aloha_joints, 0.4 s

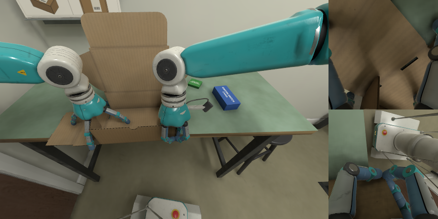R joints 65 5 -89 67 82 -78 -70, 334 4 812, -25 -10 -96, -80 58 15, 5, tips 0 -11 115, 7 0 114, 0 7 114, -13 0 116. L joints 38 50 -69 103 -126 73 71, 361 259 799, 2 0 -100, 99 17 2, 126, tips 0 88 113, 92 0 111, 0 -88 114, -91 0 111. Torso joints 550. Base. Head 8 48. Camera 149 10 1143, 67 9 -74, 14 -99 0
[0.655, 0.878, -1.202, 1.801, -2.202, 1.269, 1.239, 1.00, 0.000, 0.088, 0.113, 0.092, 0.000, 0.111, 0.000, -0.088, 0.114, -0.091, 0.000, 0.111, 1.139, 0.095, -1.559, 1.165, 1.430, -1.356, -1.230, 0.04, 0.000, -0.011, 0.115, 0.007, 0.000, 0.114, 0.000, 0.007, 0.114, -0.013, 0.000, 0.116, 0.550, 0.000, 0.000, 0.000, 0.140, 0.837]

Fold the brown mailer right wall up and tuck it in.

[0.646, 0.866, -1.219, 1.771, -2.198, 1.250, 1.196, 1.00, 0.000, 0.088, 0.114, 0.088, 0.000, 0.114, 0.000, -0.087, 0.114, -0.087, 0.000, 0.114, 1.121, 0.058, -1.567, 1.072, 1.439, -1.357, -1.282, 0.00, 0.000, -0.012, 0.117, 0.005, 0.000, 0.113, 0.000, 0.005, 0.113, -0.005, 0.000, 0.113, 0.548, 0.000, 0.000, 0.000, 0.141, 0.836]
